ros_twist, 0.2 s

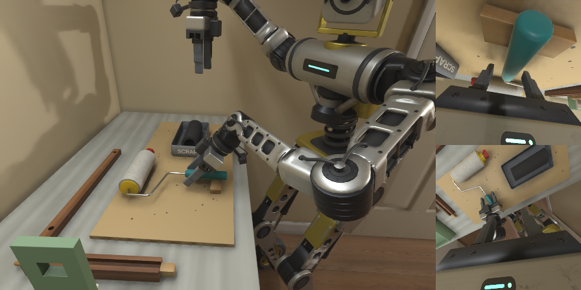R 386 -141 321, -1 0 -100, -66 -75 1, 55. L 458 -51 40, 57 -28 -77, 44 90 0, 60. Base. Camera 622 490 448, -37 -80 -48, -92 40 4

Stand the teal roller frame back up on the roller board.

right_twist: {linear: {x: 0.000, y: 0.000, z: 0.000}, angular: {x: 0.00, y: 0.00, z: 0.00}}
right_gripper: {position: 0.055}
left_twist: {linear: {x: -0.043, y: 0.024, z: 0.175}, angular: {x: 0.00, y: 0.00, z: 0.00}}
left_gripper: {position: 0.060}
cmd_vel: {linear: {x: 0.000, y: 0.000}, angular: {z: 0.00}}
